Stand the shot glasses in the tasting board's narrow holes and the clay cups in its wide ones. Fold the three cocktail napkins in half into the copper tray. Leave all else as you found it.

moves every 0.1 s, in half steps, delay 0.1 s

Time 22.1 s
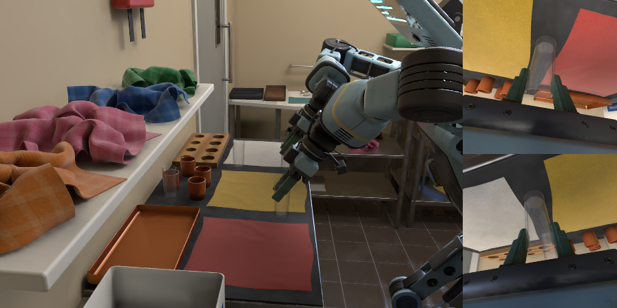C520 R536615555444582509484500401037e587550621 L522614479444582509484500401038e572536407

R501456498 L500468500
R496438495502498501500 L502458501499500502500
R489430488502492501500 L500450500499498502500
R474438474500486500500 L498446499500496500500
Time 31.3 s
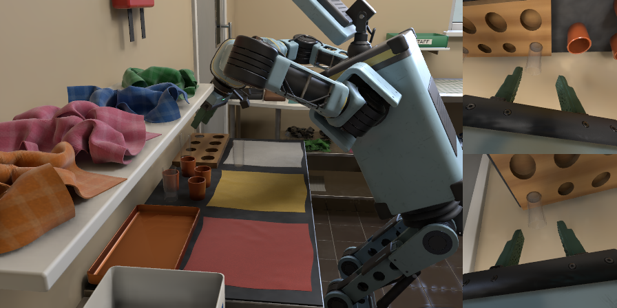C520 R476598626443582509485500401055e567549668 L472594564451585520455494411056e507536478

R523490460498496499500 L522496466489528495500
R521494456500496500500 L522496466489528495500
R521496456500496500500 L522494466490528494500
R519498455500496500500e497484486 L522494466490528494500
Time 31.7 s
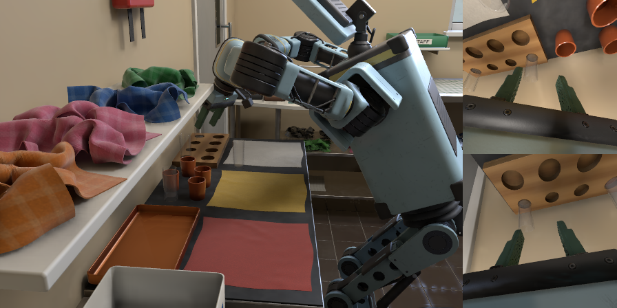C520 R481596617443582507488500401055e567547667 L477593556458588523436489424056e510538468

R521498456500496500500 L522496466489528495500
R521498456500496500503 L522494466489528495500e513520468
R519498455500496500500 L520494465489526495500
R519498455501496498500 L520496465489526495500
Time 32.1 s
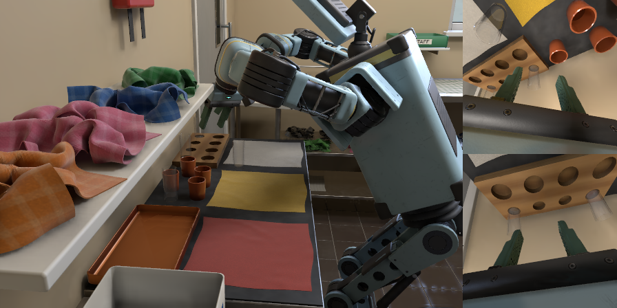C520 R485596607442582505491500400058e566544663 L482592548467591524421487440056e514542460

R522498455501496498500 L522496466489528495500
R521498456500496500500 L523494465489528495500
R521498456500494500500 L523494465489528495500
R521498456 L523494465489528495500
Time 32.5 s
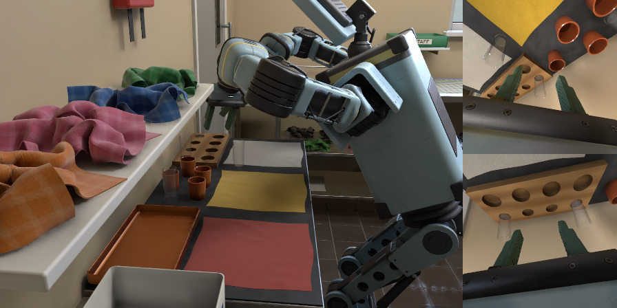C520 R490595597443582504494500400058e564542659 L487591541475594522410486460056e518545454

R521498456500496500500 L520494465487528494500
R519500455500494500500 L520494465488528492503
R521502456 L521494464490528494500
R521504456498496499500 L521494464489528495500
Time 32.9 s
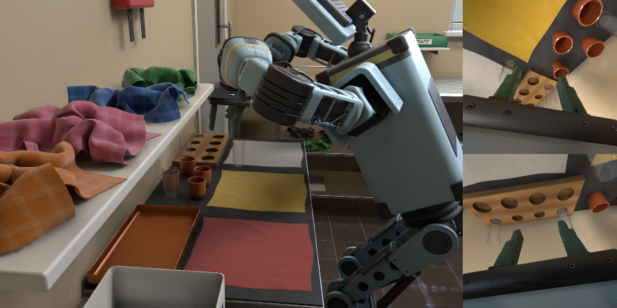C520 R494595587443582502498500400058e562541654 L492589533484597519402487482059e521548450

R523506457500494500500 L521494464489528495500
R523510457500494500500 L521494464489526495500
R523510457500494500500 L521494464489526495500
R523512457500494500503 L521494464489528495500
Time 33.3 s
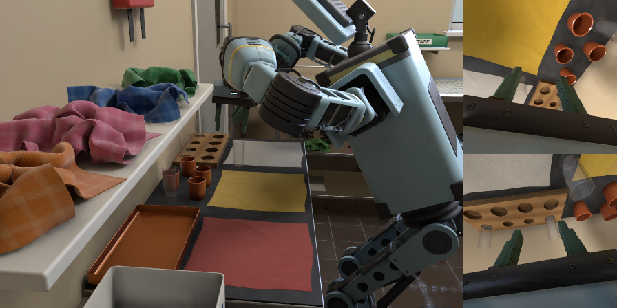C520 R499596578442582499501500400058e560540649 L496588524491599513401490504059e524551446

R524514459500494500500 L521494464489528495500
R524514459498494499500 L521494464489528495500
R523512457500494500500 L521494464489528495500
R522512459500494500500 L521494464489526495500
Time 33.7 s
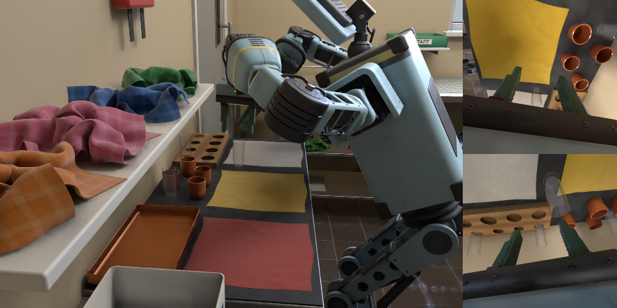C520 R504599569443582496506500400061e558541643 L501586516496600507404495526059e526554443

R520510465500494500500 L518496469492522495500
R515508474500496500500 L512496477493518496500
R509504482 L507496485494512498500
R506502490500498500500 L505498492496508500500
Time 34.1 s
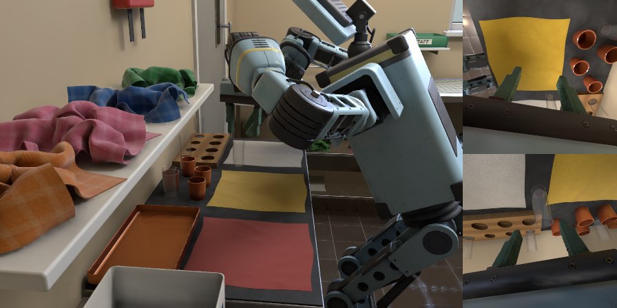C520 R508601561443582495509500400061e556542638 L505585510500600501409499542059e528556441

L503500495
hold
hold
hold
R497504501500500500494
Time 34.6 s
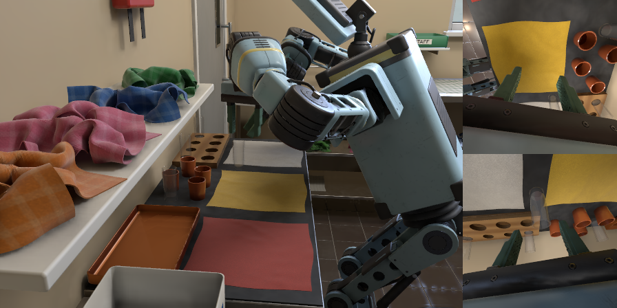C520 R509601561443582494510500401061e556542637 L505585509500600500410500544059e529556440

R494508498
R489514498
R485520497
R479526499
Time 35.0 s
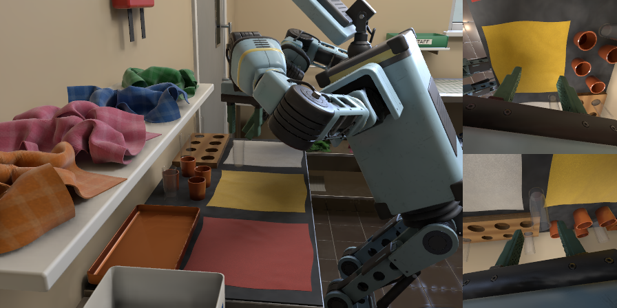C520 R507603560443582494510500401055e556543637 L505585509500600500410500544059e529556440

R475532498
R474536495
R474534495
R478528498
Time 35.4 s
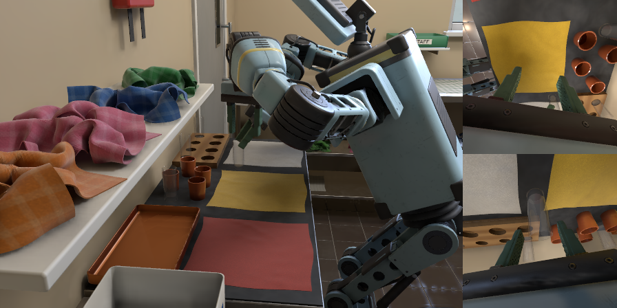C520 R502611560443582494510500401055e554547635 L505585509500600500410500544059e529556440

R484522499
R489516498
R494508498
R498504499
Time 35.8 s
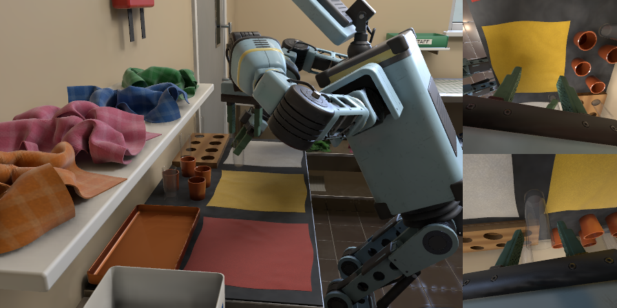C520 R499615559443582494510500401055e552551633 L505585509500600500410500544059e529556440

hold
R500500500
hold
R499500502500500500494
hold
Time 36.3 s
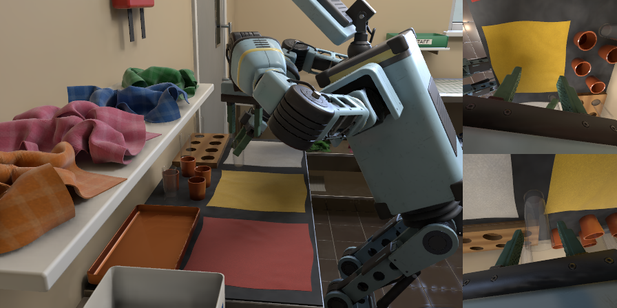C520 R498615559443582494510500401055e552551633 L505585509500600500410500544059e529556440

R500500500500500500494
hold
R500500500500500500494
R500500500
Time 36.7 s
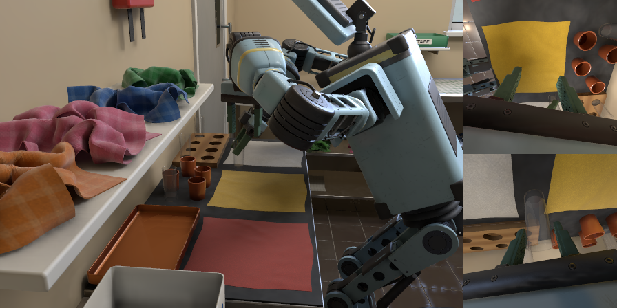C520 R498615559443582494510500401044e552551633 L505585509500600500410500544059e529556440

R500500500500500500494
hold
R500500500500500500494
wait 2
R500494500
R500486500
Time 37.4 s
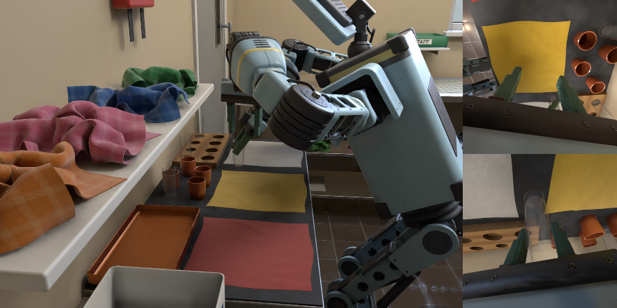C520 R498615559443582494510500401037e552551633 L505585509500600500410500544059e529556440

R500474500
R499462502e505488508
R494452510498502499500e504498517
R486452522498504499500e505498522
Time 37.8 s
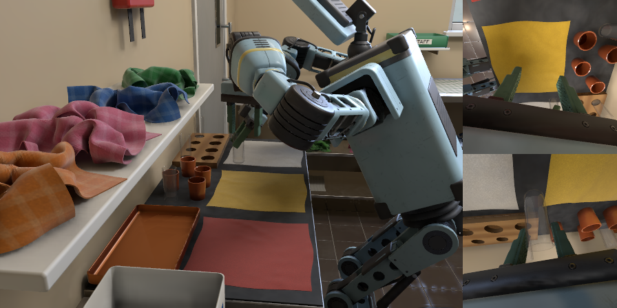C520 R498610559443582494510500401037e553549634 L505585509500600500410500544059e529556440

R477468540500506500500
R468484550502508501500
R463496557500508500500
R463498557500508500500
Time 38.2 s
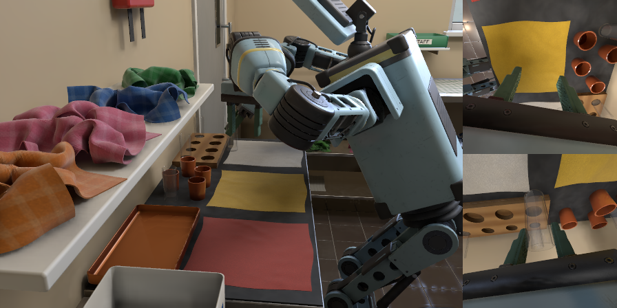C520 R492603569443582497505500400037e554549639 L505585509500600500410500544059e529556440

R465498558500508500500
R465498558500508500500
R463500557500510500500
R463500557500510500500
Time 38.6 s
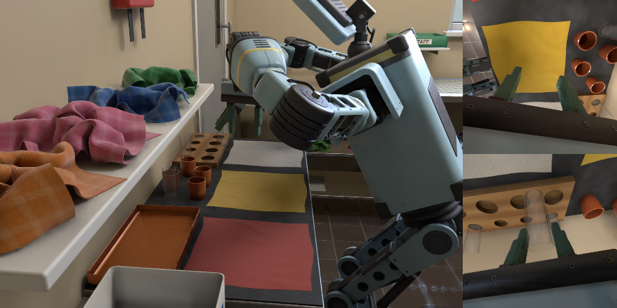C520 R484603582443582500499500400037e556550646 L505585509500600500410500544059e529556440

R463500557500508500500
R465498558500508500500
R465498558499508502500
R463498557501508503500
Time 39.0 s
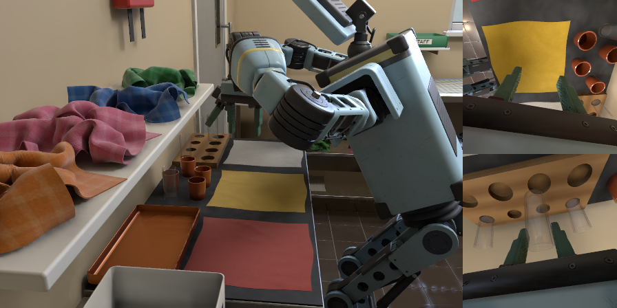C520 R476603595443582504492500400037e557552650 L505585509500600500410500544059e529556440

R463498557502510501500
R464500555500510500500
R460508548500506500500
R456516538500504500500
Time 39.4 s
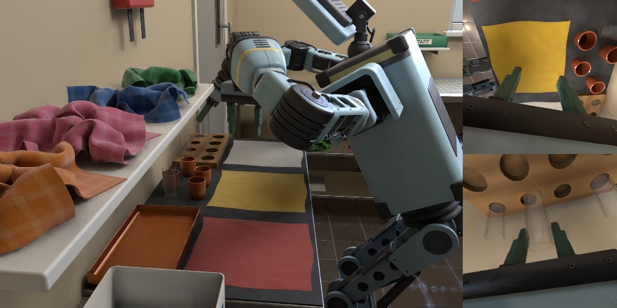C520 R468603607443582508485500401037e557553653 L505585509500600500410500544059e529556440

R463522521
R475526510
R488522504 L500500500
R497514501
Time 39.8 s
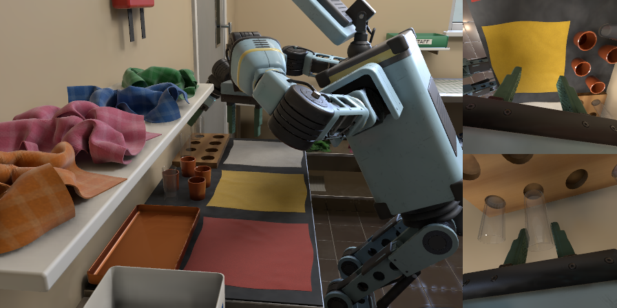C520 R461608612444582509484500401037e555558650 L505585509500600500410500544059e529556440

R501506498
hold
hold
hold
R500500500
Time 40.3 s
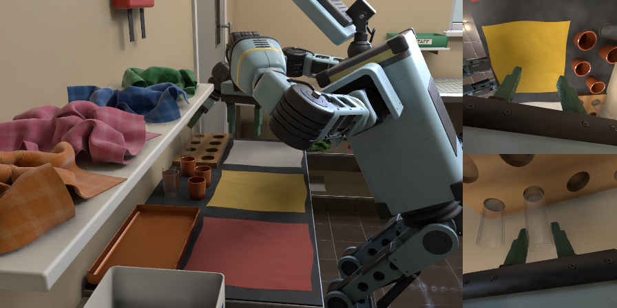C520 R461610612443582509484500401037e555559650 L505585509500600500410500544059e529556440

R500502500
R500506500
R500510500
R500512500
R498514499
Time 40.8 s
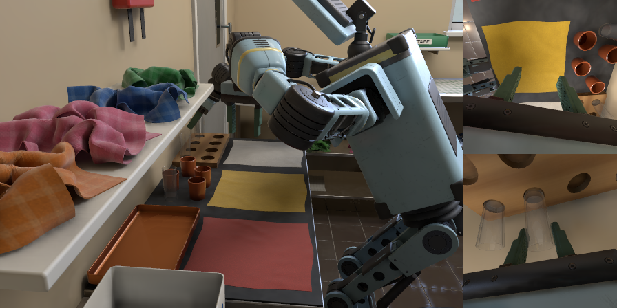C520 R461610612443582509484500401037e555560650 L505585509500600500410500544059e529556440

R498514499
R500512500
R502508501
hold
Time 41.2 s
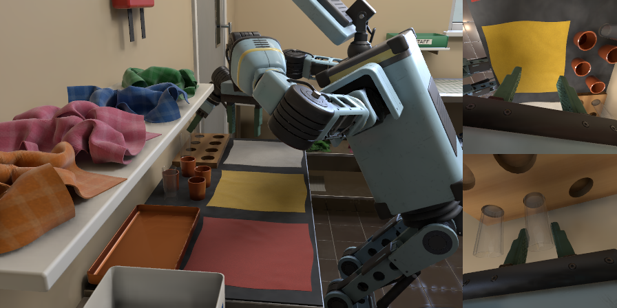C520 R461613612443582509484500401037e555561650 L505585509500600500410500544059e529556440

hold
R500500500
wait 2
R500500500500500500516
hold
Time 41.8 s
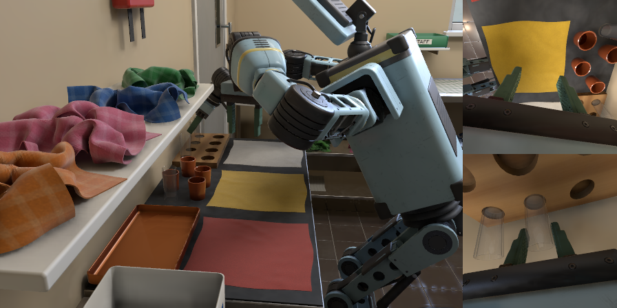C520 R461614612443582509484500401037e555562650 L505585509500600500410500544059e529556440

hold
hold
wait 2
R503494499
R508488498
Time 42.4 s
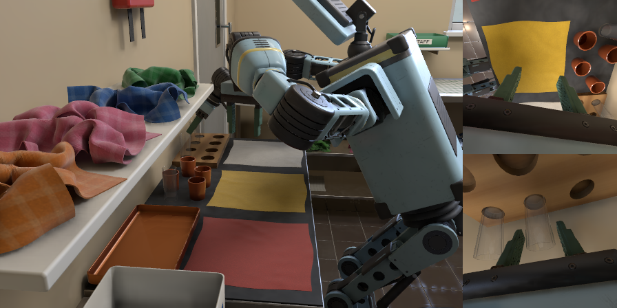C520 R461614612443582509484500401053e555562650 L505585509500600500410500544059e529556440

R516478498
R524466496
R532452494500502500500
R538446489500504500500
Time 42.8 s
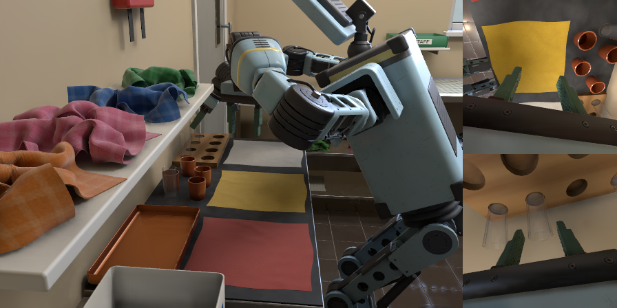C520 R465608611443582509484500401053e556558652 L505585509500600500410500544059e529556440

R529452481500512500500
R516464472501522498500
R501480465501526498500
R493490467500526500500
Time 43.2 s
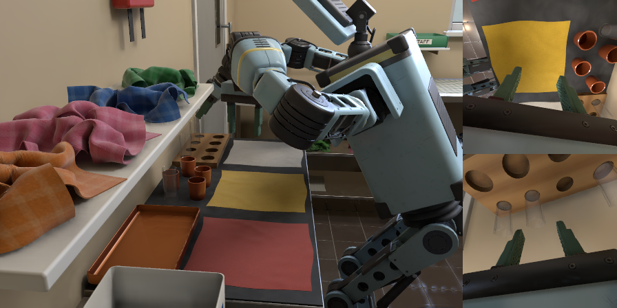C520 R470599607444582514475500403053e557551651 L505585509500600500410500544059e529556440

R491496473500524500500
R494498480500520500500
R497498486500512500500
R498498492500506500500
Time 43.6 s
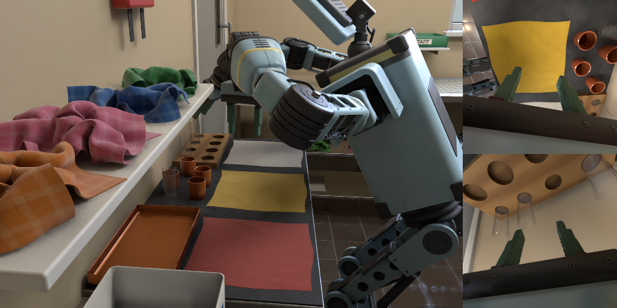C520 R468598601448582525457500410053e554550639 L505585509500600500410500544059e528556440

hold
R498500499500502500500
hold
hold
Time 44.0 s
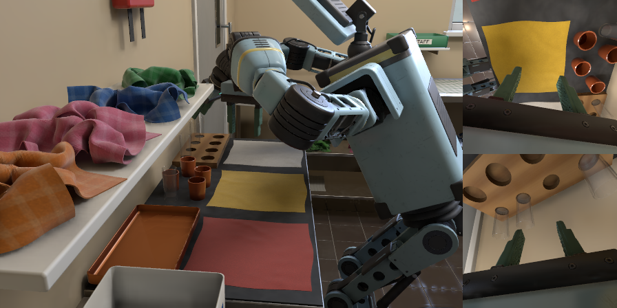C520 R468597600449582526455500411053e553550637 L505585509500600500410500544059e528556440

B500500501
B500502508
B499504520
B499506535
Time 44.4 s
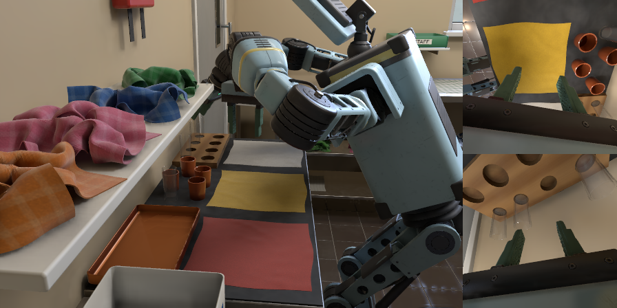C520 R467597597448582525456500410053e552550636 L506585507500600500409500542059e529556439

B499508548
B500510558
R500500500 B499512566
B499513570
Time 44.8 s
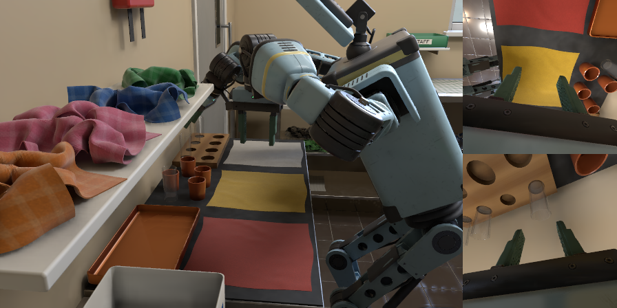C520 R462597574446582518468500405053e541550623 L512585489500600500405500530059e545556425

B499513571
B499512568
B499511563
B499510555
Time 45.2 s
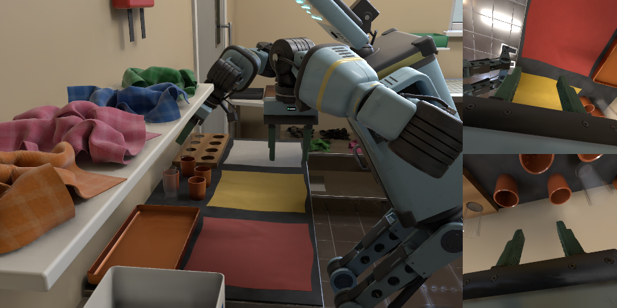C520 R461597529443582505492500400053e527550599 L529585459500600500400500507059e573556406

B499508544
B500505530
B500502516
hold
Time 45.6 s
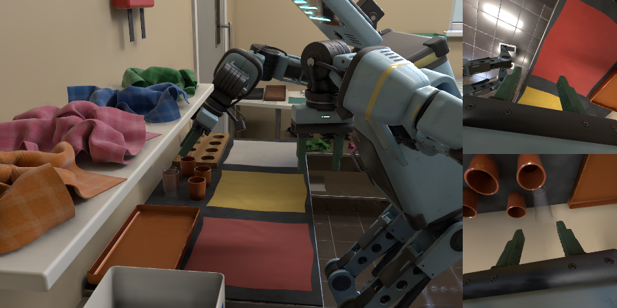C520 R464597508443582498503500400053e520550582 L540585447500600500400500495059e593556398

hold
hold
hold
R498504499500500500496
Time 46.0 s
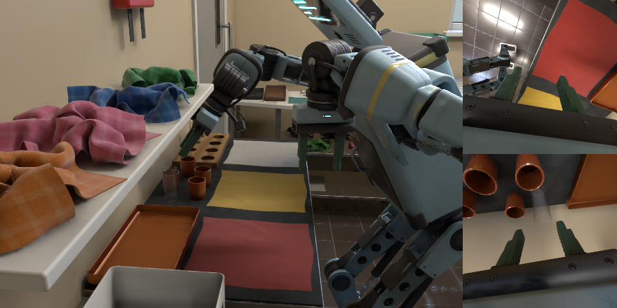C520 R464597507443582498504500400053e520550581 L540585447500600500400500494059e595556398

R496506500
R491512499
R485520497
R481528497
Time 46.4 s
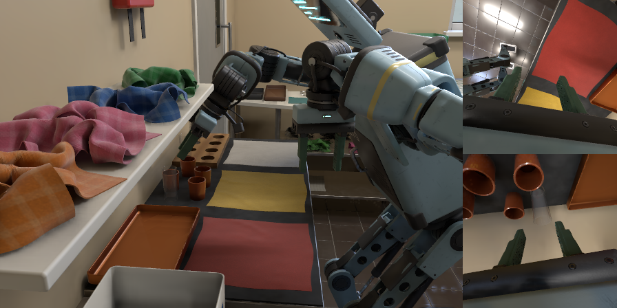C520 R463599507443582498504500400049e520551581 L540585446500600500400500494059e595556398

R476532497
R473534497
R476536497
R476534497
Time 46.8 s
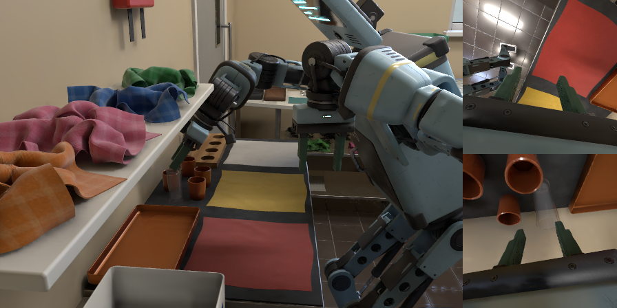C520 R457607507443582498504500400049e520556578 L540585446500600500400500494059e595556398

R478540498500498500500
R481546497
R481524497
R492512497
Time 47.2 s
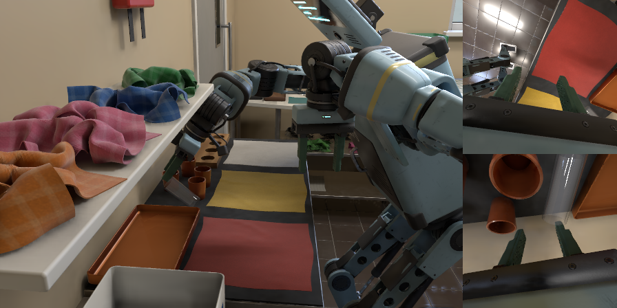C520 R452614506443582497505500400049e520561575 L540585446500600500400500494059e595556398

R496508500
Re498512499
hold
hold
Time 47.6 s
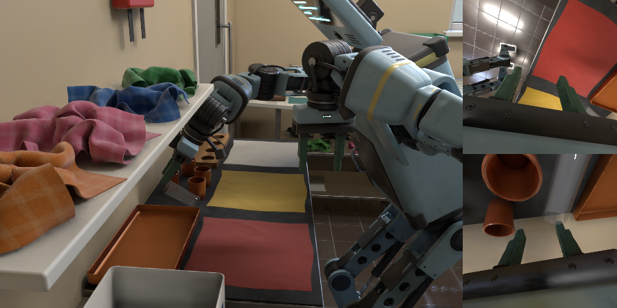C520 R451615506443582497505500400049e520564574 L541585446500600500400500494059e595556398

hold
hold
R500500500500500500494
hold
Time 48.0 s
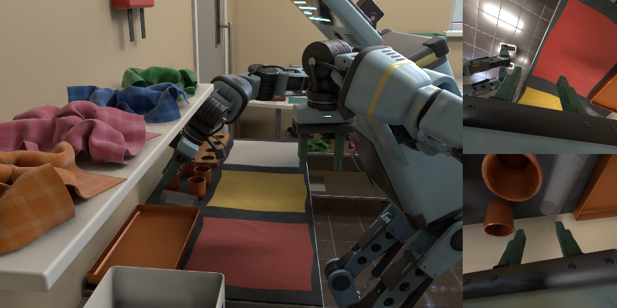C520 R451615506443582497505500400049e520564574 L540585446500600500400500494059e595556398

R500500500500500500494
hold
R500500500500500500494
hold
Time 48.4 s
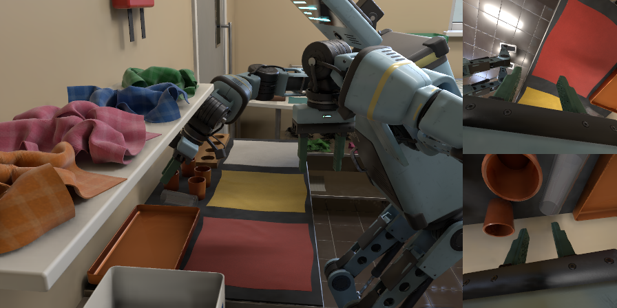C520 R451615506443582497505500400038e520564574 L540585446500600500400500494059e595556398

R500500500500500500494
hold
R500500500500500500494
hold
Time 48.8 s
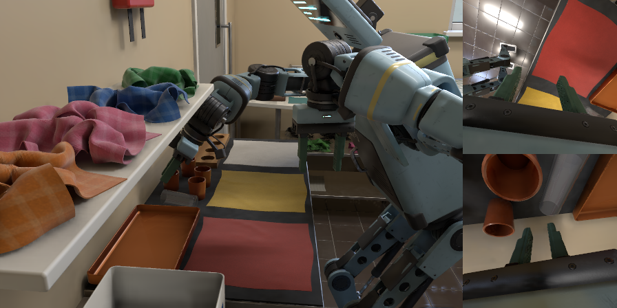C520 R451615506443582497505500400020e520564574 L540585446500600500400500494059e595556398

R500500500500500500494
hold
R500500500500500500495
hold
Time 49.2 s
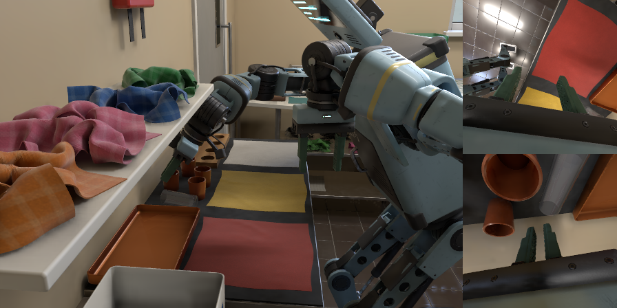C520 R451615506443582497505500400008e520564574 L540585446500600500400500494059e595556398

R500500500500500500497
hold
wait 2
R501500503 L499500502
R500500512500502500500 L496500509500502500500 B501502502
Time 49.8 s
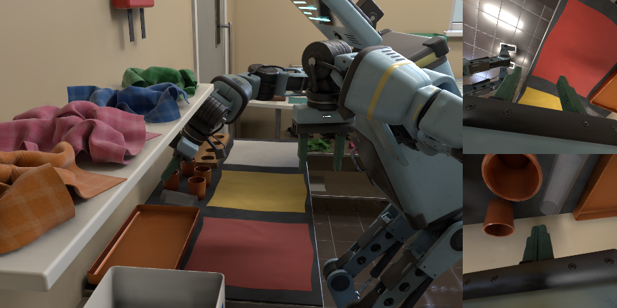C520 R451615506442582497505500400000e520564574 L540585446500600500400500494059e595556398

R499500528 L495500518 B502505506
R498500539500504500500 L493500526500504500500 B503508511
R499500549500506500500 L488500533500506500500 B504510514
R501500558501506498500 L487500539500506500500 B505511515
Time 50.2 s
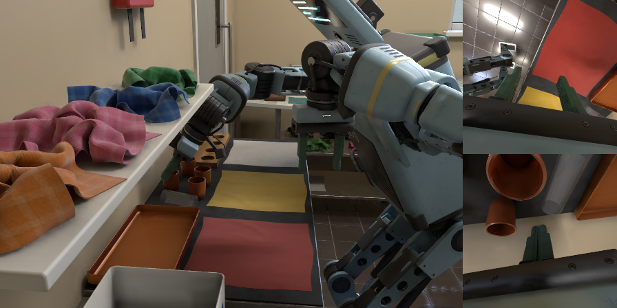C520 R451615506442582497505500400000e517563576 L540585447500600500400500494059e594553397

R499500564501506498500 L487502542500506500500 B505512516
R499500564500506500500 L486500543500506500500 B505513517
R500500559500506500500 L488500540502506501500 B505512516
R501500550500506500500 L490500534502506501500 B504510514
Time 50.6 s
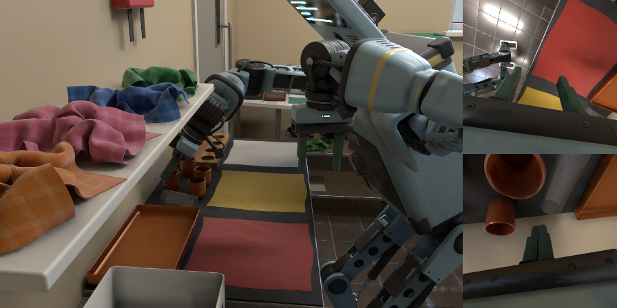C520 R451615506443582497505500400000e510561579 L540585447500600499400500494059e593546393

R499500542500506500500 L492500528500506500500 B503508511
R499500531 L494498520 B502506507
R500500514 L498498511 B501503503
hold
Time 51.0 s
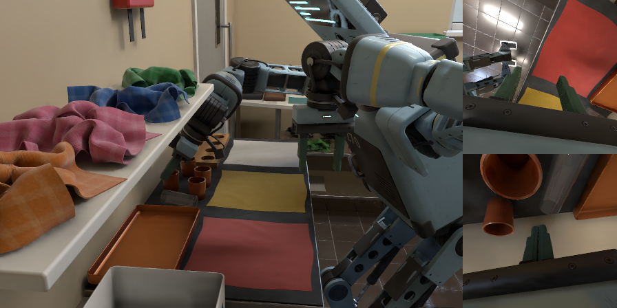C520 R451615506442582497505500400000e506560580 L540585446500600499400500494059e593541391

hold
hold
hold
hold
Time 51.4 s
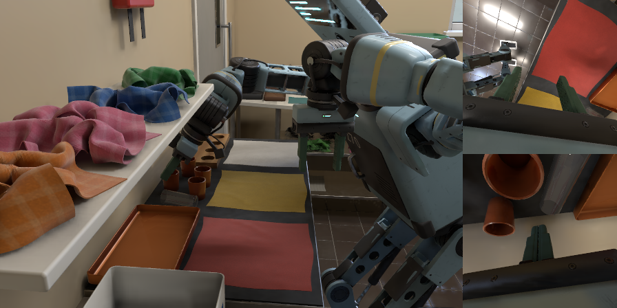C520 R451615506443582497505500400000e506560580 L540585447500600500400500494059e593541391

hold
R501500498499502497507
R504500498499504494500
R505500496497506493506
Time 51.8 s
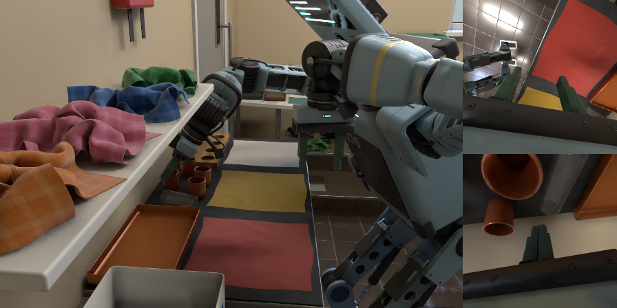C520 R451615506443582497505500400002e506560580 L540585447500600500400500494059e593541391

R508500495497508491500
R509498494496510488506
R508498491494510487500
R510500492497510486507
